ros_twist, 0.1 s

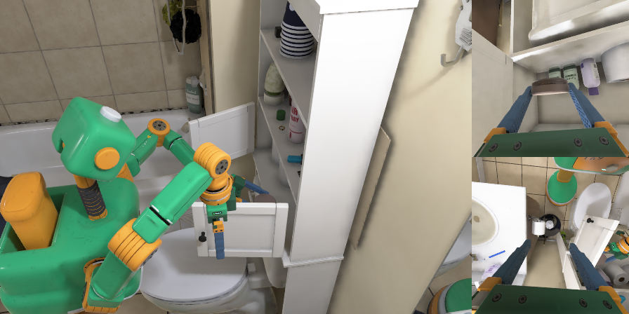R 329 -116 1124, 0 0 -100, 0 100 0, 80. L 504 185 878, 83 -21 -52, 25 97 1, 72. Camera 300 -648 1819, 10 75 -66, 99 -15 -1

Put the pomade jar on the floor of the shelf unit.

right_twist: {linear: {x: -0.003, y: 0.002, z: -0.089}, angular: {x: 0.00, y: 0.00, z: 0.00}}
right_gripper: {position: 0.080}
left_twist: {linear: {x: 0.003, y: 0.001, z: -0.089}, angular: {x: 0.00, y: 0.00, z: 0.00}}
left_gripper: {position: 0.062}
